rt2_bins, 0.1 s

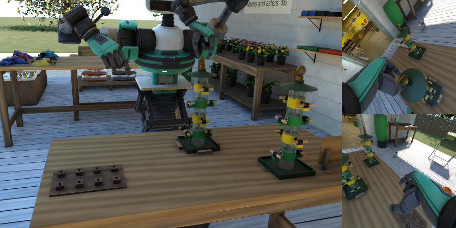R 560 -300 363, -20 38 -90, 88 48 1, 45, tips 15 6 125, 15 88 126, 7 43 74, -10 40 66, -21 39 59. L 442 45 395, 0 1 -100, -48 -88 -1, 12, tips 15 -28 124, 15 -66 126, 7 -44 75, -10 -41 66, -22 -39 59. Base. Camera 1602 -411 546, -92 26 -31, 26 96 3

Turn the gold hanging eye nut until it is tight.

0 128 128 128 128 128 128 135 128 128 128 128 128 128 128 128 128 128 128 128 128 128 128 128 128 125 128 128 128 223 128 127 128 128 129 128 128 128 128 128 128 128 128 128 128 128 128 128
